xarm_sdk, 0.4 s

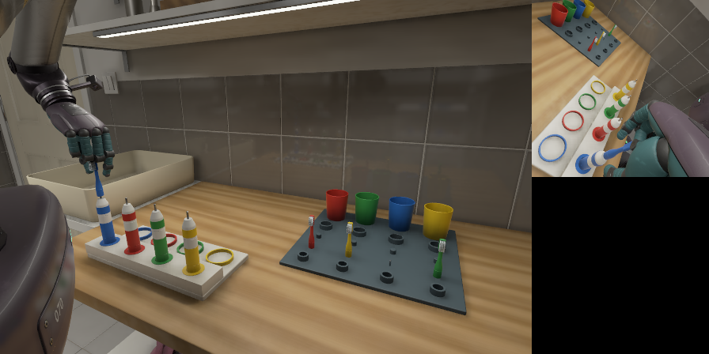R 186 449 195, 0 0 -100, 54 -84 0, 23, tips 15 21 125, 15 73 125, 7 43 73, -10 40 66, -21 39 60. Base. Camera 196 -241 351, 46 84 -29, 87 -49 -3
arm.set_servo_cartesian([186.1, 448.7, 195.0, -179.9, -0.1, 32.9])
arm.set_gripper_position(200)
arm.move_thumb(14.8, 20.6, 124.5)
arm.move_index(15.2, 72.9, 125.1)
arm.move_middle(6.5, 43.5, 72.9)
arm.move_ring(-10.2, 40.2, 65.8)
arm.move_little(-21.2, 38.7, 59.8)
base.move(0.0, 0.0, 0.0)

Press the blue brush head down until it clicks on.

arm.set_servo_cartesian([184.8, 450.9, 171.4, -179.8, -0.2, 32.9])
arm.move_thumb(15.0, 20.4, 124.4)
arm.move_index(15.1, 72.7, 125.1)
arm.move_middle(6.5, 43.6, 73.9)
arm.move_ring(-10.2, 40.3, 65.8)
arm.move_little(-20.9, 38.6, 59.9)
base.move(0.1, 0.1, 0.0)
